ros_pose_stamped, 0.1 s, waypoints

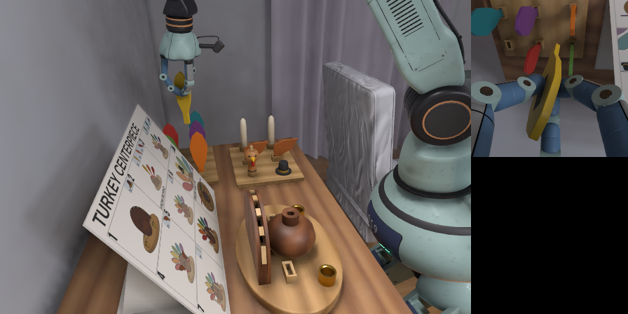R 489 -235 263, 11 -16 -98, 52 85 -8, 3, tips 0 -13 146, 6 5 144, -6 5 144. Base. Camera 427 559 481, -7 -88 -47, -99 11 -6
pose: {position: {x: 0.4893, y: -0.2347, z: 0.2625}, orientation: {x: 0.265, y: 0.959, z: -0.064, w: 0.075}}
gripper: {position: 0.0031}
thumb: {thumb_x: 0.0000, thumb_y: -0.0129, thumb_z: 0.1455}
index: {index_x: 0.0060, index_y: 0.0052, index_z: 0.1436}
middle: {middle_x: -0.0059, middle_y: 0.0052, middle_z: 0.1437}
base: {forward: 0.0000, left: 0.0000, turn_left: 0.000}

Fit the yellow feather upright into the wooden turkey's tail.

pose: {position: {x: 0.4648, y: -0.1622, z: 0.2759}, orientation: {x: 0.363, y: 0.926, z: -0.081, w: 0.071}}
gripper: {position: 0.0000}
thumb: {thumb_x: 0.0000, thumb_y: -0.0013, thumb_z: 0.1402}
index: {index_x: -0.0035, index_y: -0.0027, index_z: 0.1370}
middle: {middle_x: 0.0037, middle_y: -0.0019, middle_z: 0.1368}
base: {forward: -0.0006, left: -0.0002, turn_left: 0.000}
